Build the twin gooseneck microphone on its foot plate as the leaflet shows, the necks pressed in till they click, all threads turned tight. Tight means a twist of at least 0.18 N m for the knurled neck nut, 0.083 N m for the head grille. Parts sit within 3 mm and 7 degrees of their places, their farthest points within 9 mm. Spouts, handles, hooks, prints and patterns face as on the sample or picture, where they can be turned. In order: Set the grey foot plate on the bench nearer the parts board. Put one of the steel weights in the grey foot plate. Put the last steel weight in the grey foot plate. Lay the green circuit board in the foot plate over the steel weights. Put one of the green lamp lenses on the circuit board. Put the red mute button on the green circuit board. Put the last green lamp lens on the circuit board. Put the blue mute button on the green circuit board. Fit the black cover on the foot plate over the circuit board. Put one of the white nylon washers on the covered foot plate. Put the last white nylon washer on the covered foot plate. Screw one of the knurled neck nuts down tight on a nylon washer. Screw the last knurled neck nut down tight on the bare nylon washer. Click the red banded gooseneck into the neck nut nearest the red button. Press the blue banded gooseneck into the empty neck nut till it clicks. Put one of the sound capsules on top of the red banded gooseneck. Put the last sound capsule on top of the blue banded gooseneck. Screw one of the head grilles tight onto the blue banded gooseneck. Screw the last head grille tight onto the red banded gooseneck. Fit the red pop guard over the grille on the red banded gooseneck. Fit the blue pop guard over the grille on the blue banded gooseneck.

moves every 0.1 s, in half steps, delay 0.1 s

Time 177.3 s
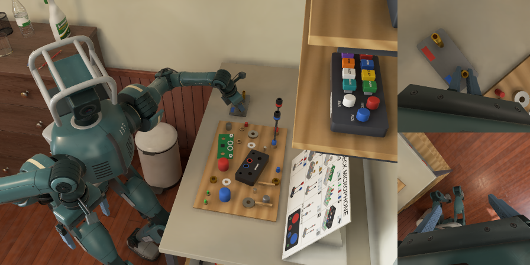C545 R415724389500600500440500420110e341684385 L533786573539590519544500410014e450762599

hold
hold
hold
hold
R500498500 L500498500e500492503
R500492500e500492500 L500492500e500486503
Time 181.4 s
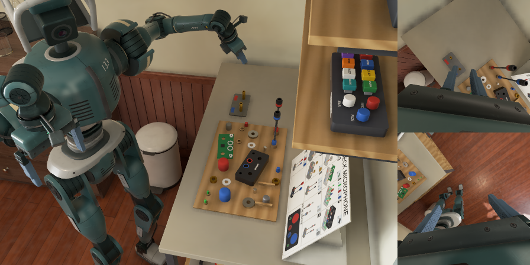C545 R415660389500600500440500420110e341620385 L532723573539590520544500410030e450697600

L501486490499500501500
L500474475497500503526
L500482441497500506500
L498500411497500509500e562472491
L496516393496500510500e571470485
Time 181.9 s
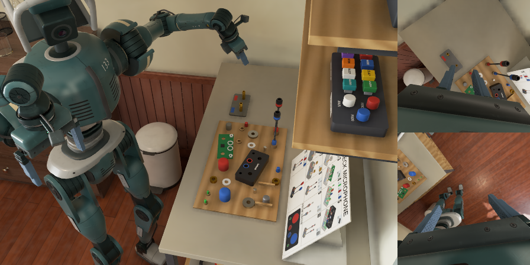C545 R415660389500600500440500420110e341620385 L532720562536592518544500410049e459692599

L495526388494500511500
L495536388494500511500
L495542388493502510500
L495544391493502510500
L495546391492500511500
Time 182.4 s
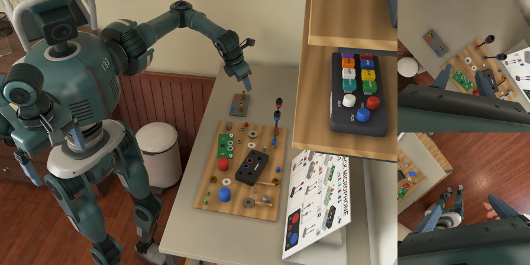C545 R415660389500600500440500420110e341620385 L531729533527595514543501410056e480678591

Re501500501 L496548393494500511500e587442429
L498550391493502510500
L495554388492502511500
L496550393493500510500
L495552394493500510500
